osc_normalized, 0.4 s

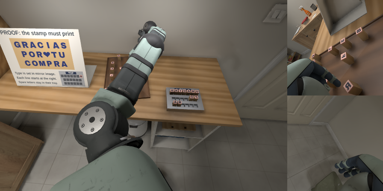R 398 -338 203, 0 0 -100, 94 -35 0, 81, tips 13 -10 103, 18 89 104, 3 90 105, -11 90 102. L 371 604 71, 0 -1 -100, 100 10 0, 12, tips 12 -22 104, 13 -56 105, 6 -37 62, -8 -34 55. Base. Head 58 54. Camera 93 63 581, 31 49 -81, 85 -53 0

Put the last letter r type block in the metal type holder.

[-0.001, 0.000, 0.000, 0.000, 0.000, 0.000, -1.00, 0.000, 0.000, 0.000, 0.000, 0.000, 0.000, 0.000, 0.000, 0.000, 0.000, 0.000, 0.000, -0.015, 0.040, -0.036, 0.010, 0.000, 0.061, 0.71, 0.000, 0.000, 0.000, 0.000, 0.000, 0.000, 0.000, 0.000, 0.000, 0.000, 0.000, 0.000, 0.000, 0.000, 0.000, 0.000, 0.000]
